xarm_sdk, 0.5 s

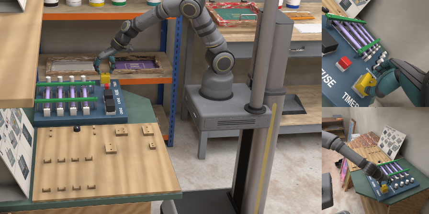R 521 -160 94, 1 -1 -100, 100 1 1, 37, tips 13 15 104, 18 65 105, 3 65 105. Base. Camera 682 1840 969, -18 -87 -46, -98 18 5
arm.set_servo_cartesian([521.1, -160.0, 94.1, 179.7, 0.7, 90.5])
arm.set_gripper_position(391)
arm.move_thumb(13.1, 15.4, 104.2)
arm.move_index(17.6, 65.0, 105.2)
arm.move_middle(2.8, 65.2, 105.2)
base.move(0.0, 0.0, 0.0)

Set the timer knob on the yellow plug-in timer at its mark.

arm.set_servo_cartesian([566.5, -38.3, 117.0, 180.1, 0.4, 99.7])
arm.set_gripper_position(496)
arm.move_thumb(13.1, 9.1, 104.2)
arm.move_index(17.6, 69.1, 105.2)
arm.move_middle(3.8, 68.9, 105.2)
base.move(-0.1, 0.2, 0.0)
